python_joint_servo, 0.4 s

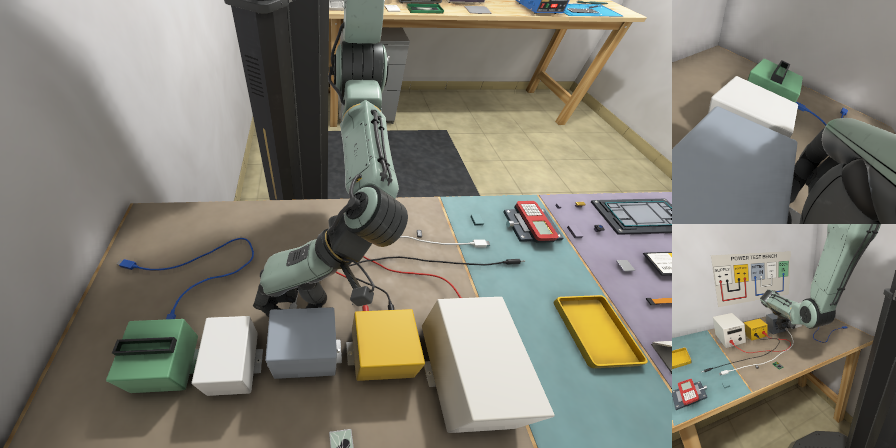R joints 56 12 76 -40 -83 103, 265 -512 25, 6 -19 -98, -88 -47 4, 1, tips 25 41 129, 24 67 131, 8 54 76, -13 52 67. Torso joints 729. Base. Camera 453 -672 564, -33 56 -76, 84 54 3
arm.servo_j([0.969, 0.216, 1.322, -0.704, -1.450, 1.803])
arm.gripper.move(0.001)
arm.move_thumb(0.025, 0.041, 0.129)
arm.move_index(0.024, 0.067, 0.131)
arm.move_middle(0.008, 0.054, 0.076)
arm.move_ring(-0.013, 0.052, 0.067)
torso.move(0.729)
base.move(0.000, 0.000, 0.000)

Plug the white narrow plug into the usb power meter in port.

arm.servo_j([0.970, 0.191, 1.353, -0.704, -1.456, 1.798])
arm.gripper.move(0.000)
arm.move_thumb(0.024, 0.046, 0.126)
arm.move_index(0.026, 0.063, 0.129)
arm.move_middle(0.008, 0.055, 0.076)
